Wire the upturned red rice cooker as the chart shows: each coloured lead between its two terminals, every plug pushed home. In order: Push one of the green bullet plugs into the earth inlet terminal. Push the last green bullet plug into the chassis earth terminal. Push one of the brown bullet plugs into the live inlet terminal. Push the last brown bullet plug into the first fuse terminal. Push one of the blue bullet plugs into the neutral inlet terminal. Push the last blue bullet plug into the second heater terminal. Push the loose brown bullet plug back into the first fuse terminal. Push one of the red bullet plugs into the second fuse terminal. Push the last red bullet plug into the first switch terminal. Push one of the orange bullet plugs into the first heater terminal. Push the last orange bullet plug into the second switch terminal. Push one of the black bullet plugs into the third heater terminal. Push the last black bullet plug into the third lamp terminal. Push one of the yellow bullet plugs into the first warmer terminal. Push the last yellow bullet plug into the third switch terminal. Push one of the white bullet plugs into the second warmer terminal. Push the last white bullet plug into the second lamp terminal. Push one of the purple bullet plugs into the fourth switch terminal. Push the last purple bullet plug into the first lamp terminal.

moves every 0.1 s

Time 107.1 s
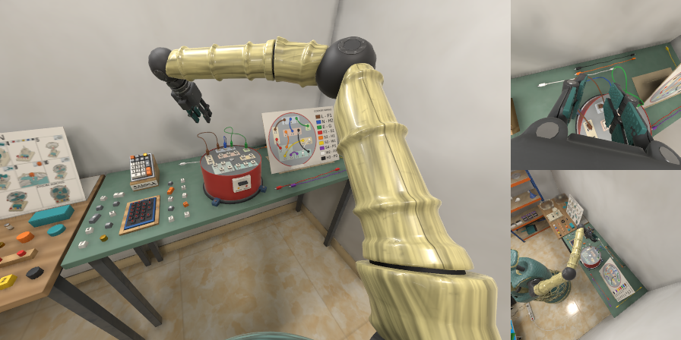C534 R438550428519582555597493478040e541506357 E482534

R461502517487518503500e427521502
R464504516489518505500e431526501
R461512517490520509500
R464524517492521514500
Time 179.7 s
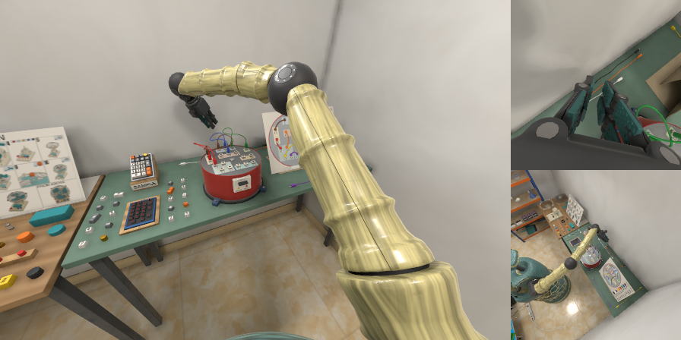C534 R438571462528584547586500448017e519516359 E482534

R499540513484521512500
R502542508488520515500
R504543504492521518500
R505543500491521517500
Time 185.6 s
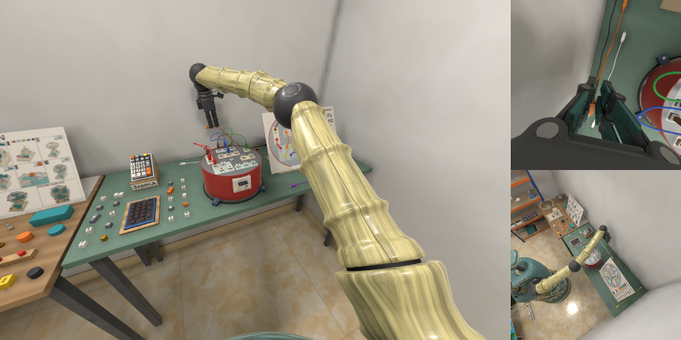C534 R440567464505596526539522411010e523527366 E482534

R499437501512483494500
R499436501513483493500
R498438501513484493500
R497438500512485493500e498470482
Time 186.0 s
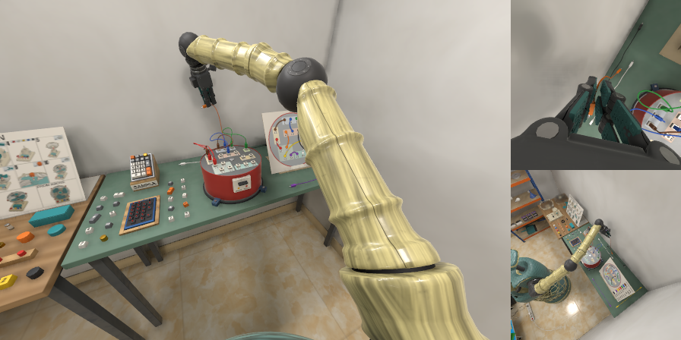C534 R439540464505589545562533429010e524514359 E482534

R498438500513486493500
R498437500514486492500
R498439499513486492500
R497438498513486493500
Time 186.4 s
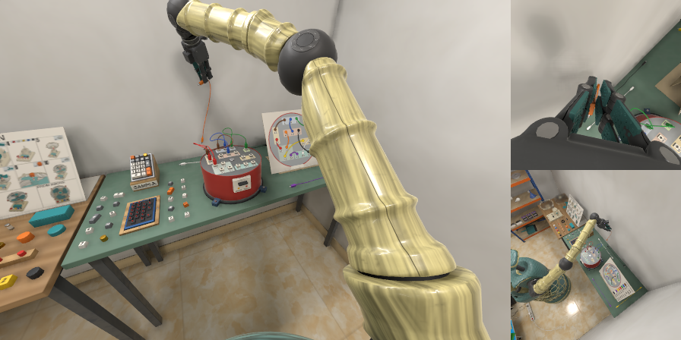C534 R439513464503578562579537451010e523503352 E482534

R496438495514486493500
R493439490513486492500
R489442485511486492500
R483446476509484491500
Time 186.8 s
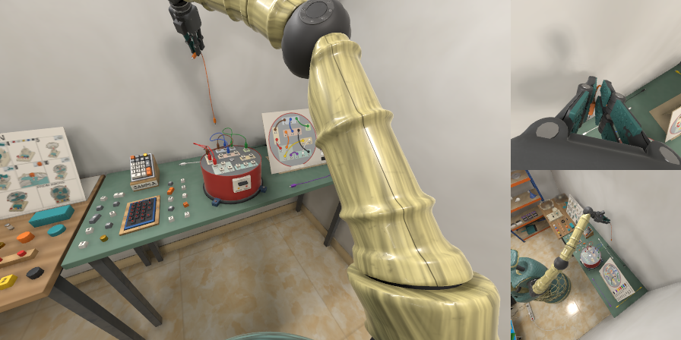C534 R435488459496566575591534475010e524494345 E482534

R479454467505482489500
R474468459500481487500
R468484454495480485500
R466503453490479483500
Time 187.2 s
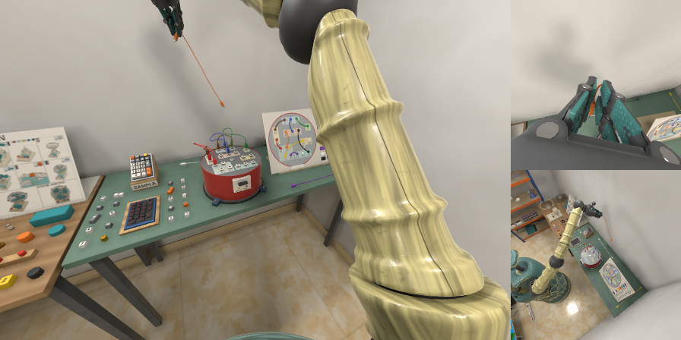C534 R423476440488569571599513504010e521487338 E482534

R468517456488479483500
R475532464493481488500
R481542470499482495500
R489549477503484500500e548500511
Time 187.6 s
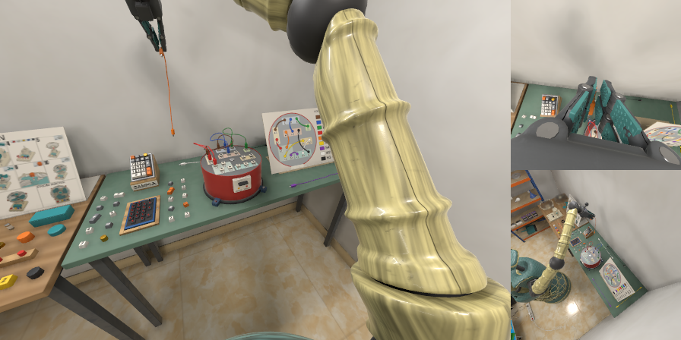C534 R414490425480575563595499530010e525487339 E482534

R492555483505486502500
R494562488505490503500
R497565492505496503500
R500564496506499503500
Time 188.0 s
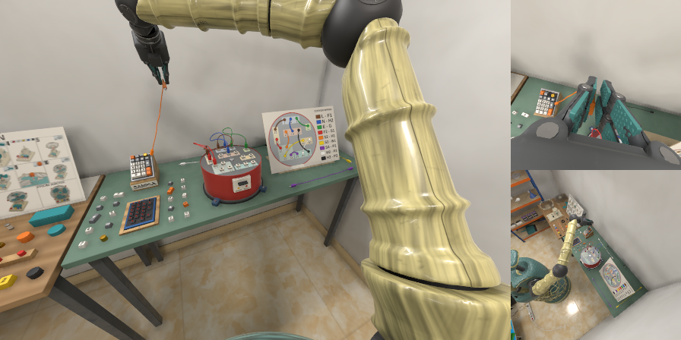C534 R411516420471568567591499541010e541489343 E482534

R500564496506500503500
R503564497506500504500
R507563497506500504500
R520555494506499503500
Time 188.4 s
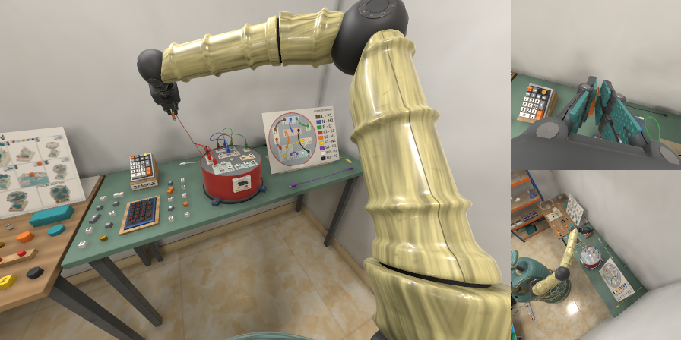C534 R414543419467559574591500541010e547492347 E482534

R536543490506499502500
R552530487506500503500
R558521486506500503500e557506497
R559517486506500503500e560510497
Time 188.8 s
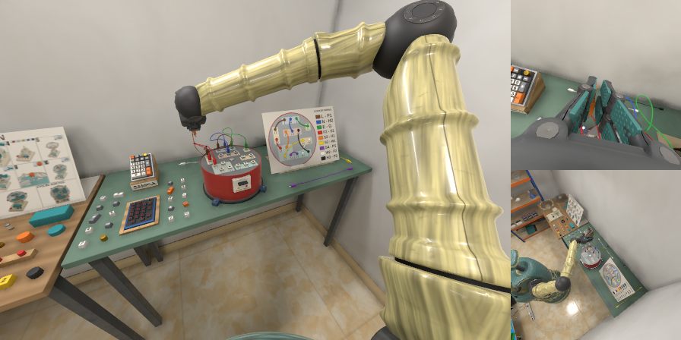C534 R436555414464549579591500541010e567494347 E482534

R559516486506500502500e559513495
R552520487506501502500e551516496
R542525490505501502500e540519500
R526526494503500501500e525518504
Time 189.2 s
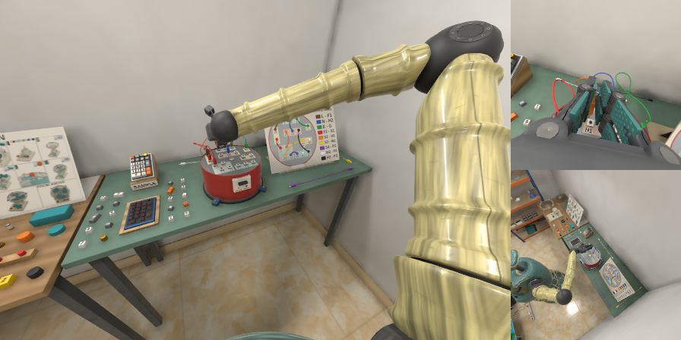C534 R457564410462541583591500541010e590501346 E482534

R513524498
R504516499
R500506500
R500500500500501500500
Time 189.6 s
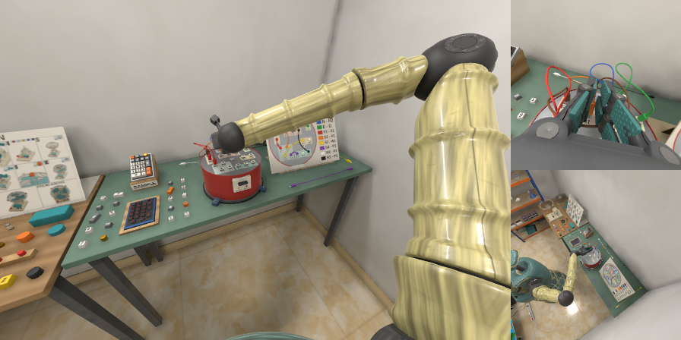C534 R458570409462541583591500541010e592505348 E482534

hold
hold
hold
hold
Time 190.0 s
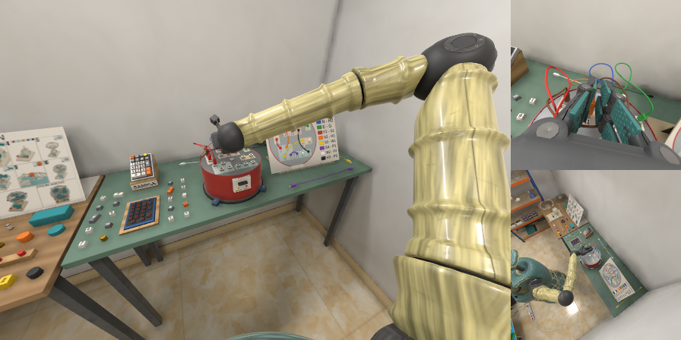C534 R459570409463541583591500541010e592505348 E482534

hold
hold
hold
hold
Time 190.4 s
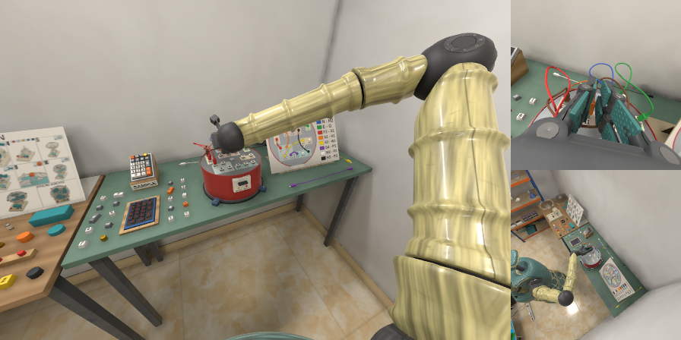C534 R459570409463541583591500541010e592505348 E482534

hold
hold
hold
hold
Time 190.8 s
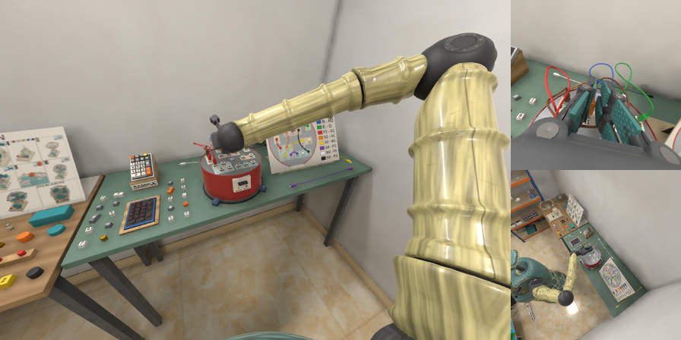C534 R459570409463541583591500541010e592505348 E482534

hold
hold
hold
hold
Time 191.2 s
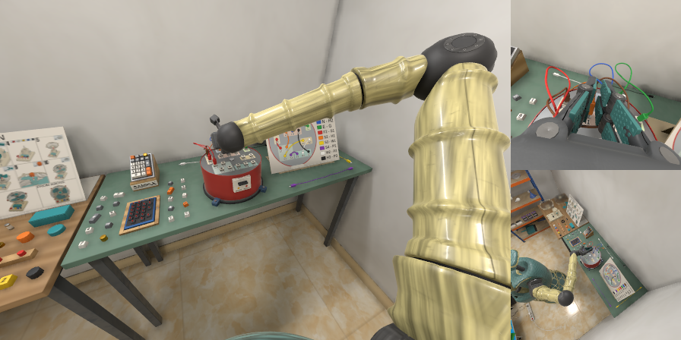C534 R459570409463541583591500541010e592505348 E482534

hold
hold
R498505505
R496510510
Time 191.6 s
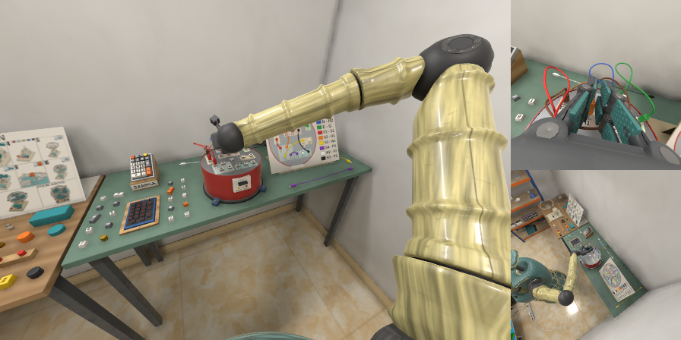C534 R458571411463541583591500541010e592505349 E482534

R497512508
R499509502
R501503497
R502502494
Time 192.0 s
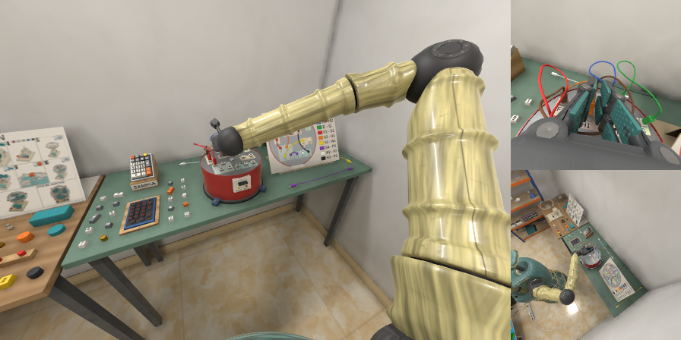C534 R458573412463540584591500541010e590507350 E482534

R503503492
R503504492
R502506493499500499506
R502508494499500499490
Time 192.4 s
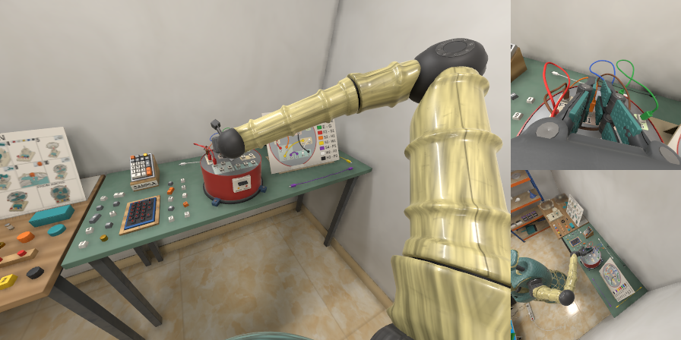C534 R459573410463539584591500541011e591506350 E482534

R501509496
R500510499e501506504
R499512500
R499513501
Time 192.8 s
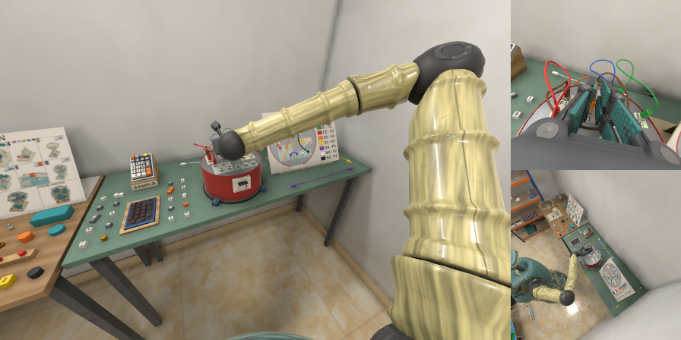C534 R459574409463538585591499541010e591508351 E482534

R499514501
hold
R499512501
R499510501
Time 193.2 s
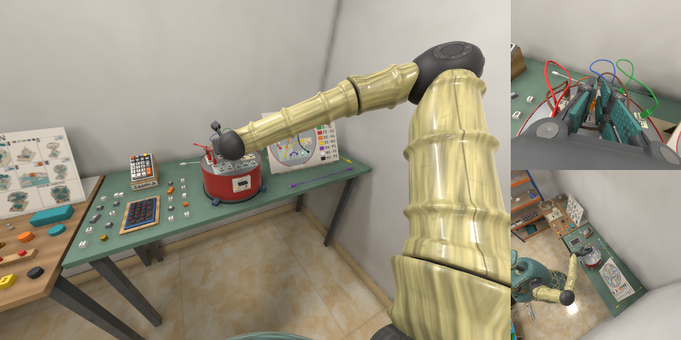C534 R459574409463538585591499540010e591508351 E482534

R499509501
hold
hold
R500503501
R500497501497499500507
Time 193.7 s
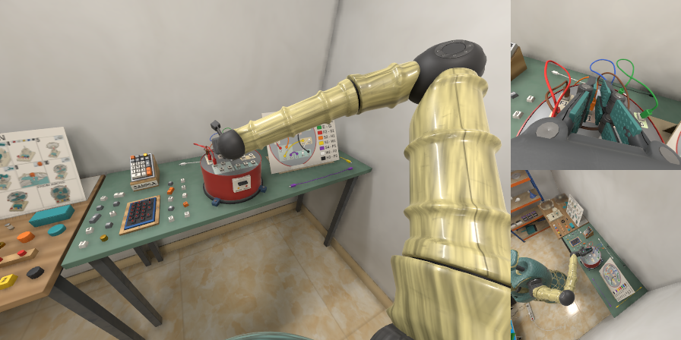C534 R459574409463539584591499541010e592507350 E482534

R501493499
R502489497500500500500
R501491497
R500495499
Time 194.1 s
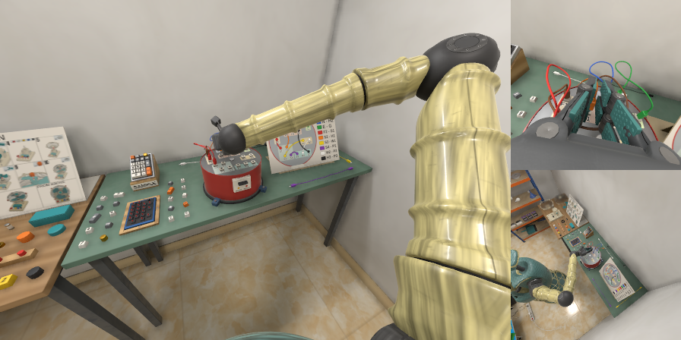C534 R459570408462541583591500541010e593505348 E482534

hold
hold
hold
hold
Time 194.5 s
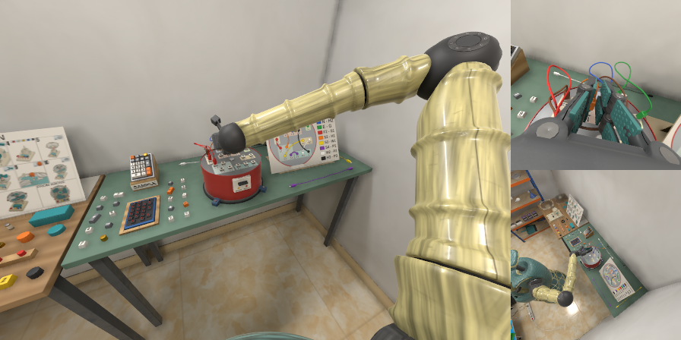C534 R459570408463541583591500541010e593504347 E482534

hold
hold
R498505503500500500490
R496510505500500500509
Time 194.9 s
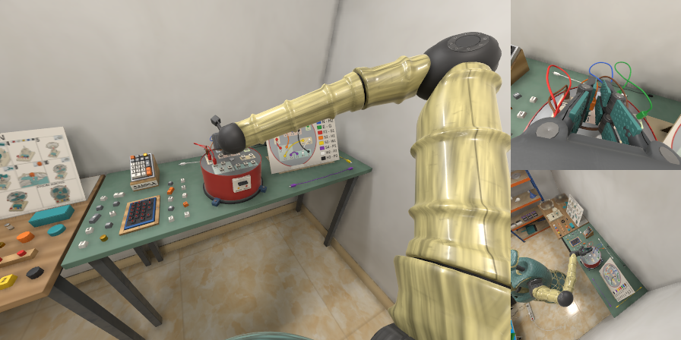C534 R459571409463541583591500541010e593505348 E482534

R497512504e496508508
R499510501e499508507
R501507498
R501506497500500500490
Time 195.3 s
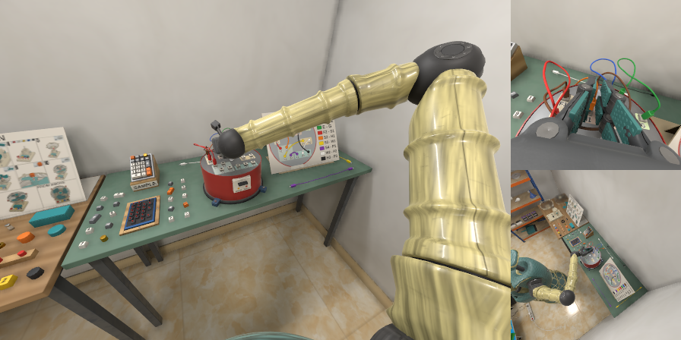C534 R459575410462540584591500541011e592508350 E482534

R500507498
R500509499
R500509500
R500510500
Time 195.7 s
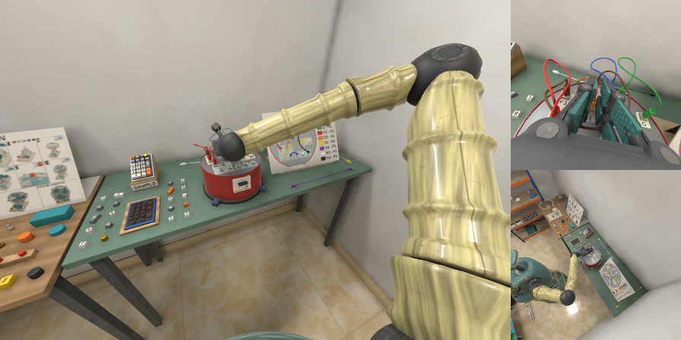C534 R459576410462539584591500541010e591509351 E482534

R500509500
hold
R500505500
R500503500
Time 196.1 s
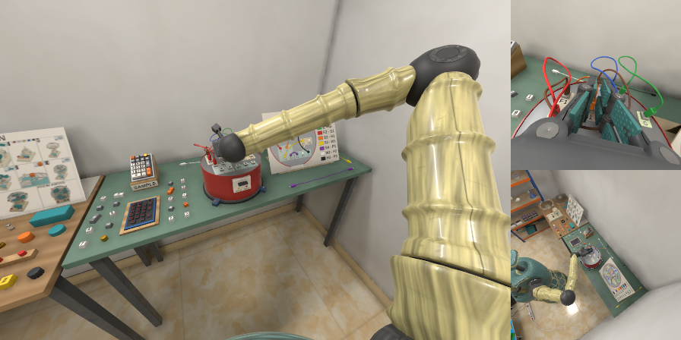C534 R459576410462539584591500541010e591509351 E482534

R500502500
hold
hold
hold
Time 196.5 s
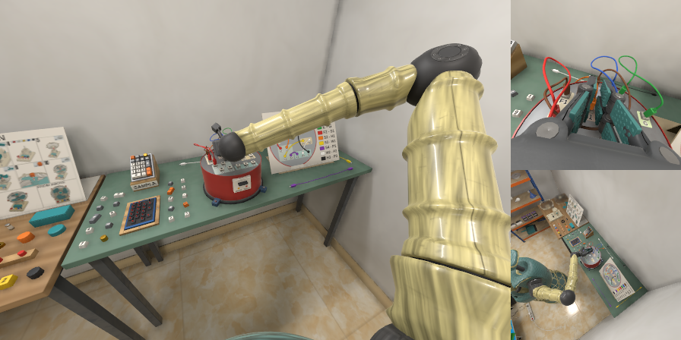C534 R459576409462540584591500541010e591508351 E482534

hold
hold
hold
hold
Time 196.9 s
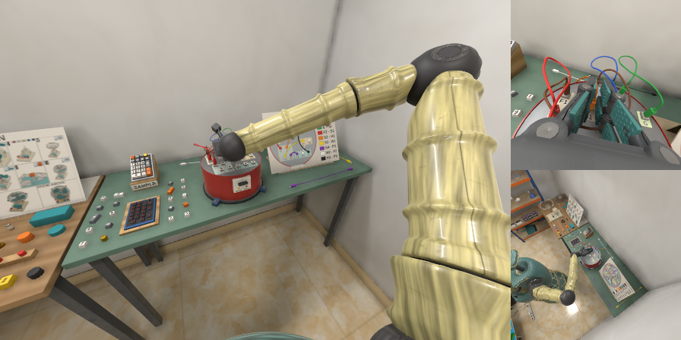C534 R459576409462540584591500541010e591508351 E482534

hold
hold
hold
hold
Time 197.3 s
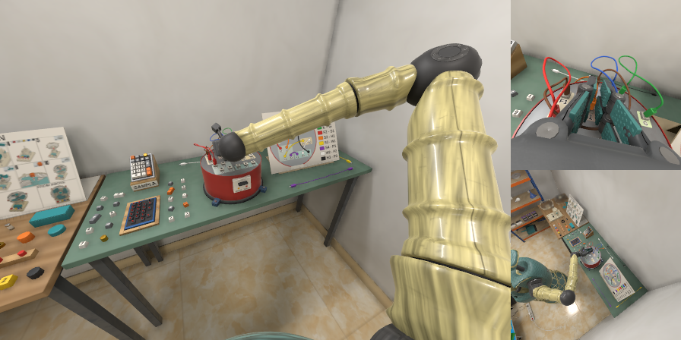C534 R459576409462540584591500541010e591508351 E482534

hold
hold
hold
hold
